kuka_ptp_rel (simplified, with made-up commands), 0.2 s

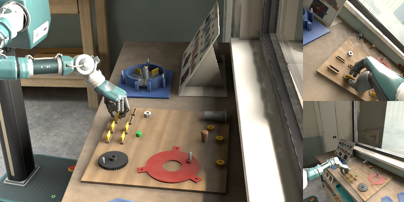R joints 77 74 -87 111 60 -52 40, 540 -286 38, 1 0 -100, 99 11 1, 11, tips 15 34 124, 24 60 125, 6 60 125, -10 40 66, -22 39 59. Torso joints 602. Base. Camera 1097 -1705 906, -25 84 -47, 96 27 -3

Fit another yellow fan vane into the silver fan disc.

PTP_REL {A1 -0.12, A2 -0.08, A3 -0.03, A4 -0.17, A5 -0.08, A6 0.15, A7 -0.01}
GRIP(4.0)
SET_thumb({thumb_x 0.1, thumb_y 1.3, thumb_z 0.1})
SET_index({index_x 0.1, index_y -1.9, index_z 0.1})
SET_middle({middle_x 0.0, middle_y -1.8, middle_z 0.1})
